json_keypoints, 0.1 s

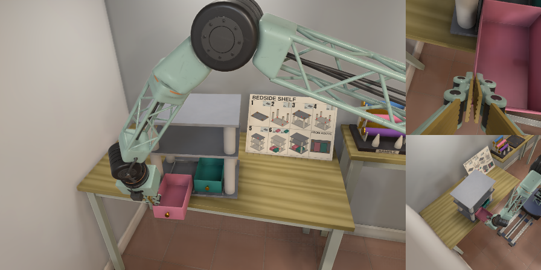R 956 -209 88, 3 -42 -91, -100 -9 0, 1. Base. Camera 554 498 876, 22 -81 -54, -97 -23 -5
{"arm": {"points": [951.4, -158.5, 196.5, 966.0, -208.1, 87.7, 945.3, -209.9, 87.7]}, "base": [0.0, 0.0, 0.000]}

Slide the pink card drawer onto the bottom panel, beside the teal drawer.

{"arm": {"points": [954.3, -197.4, 194.9, 968.9, -246.9, 86.1, 949.0, -248.7, 86.1]}}
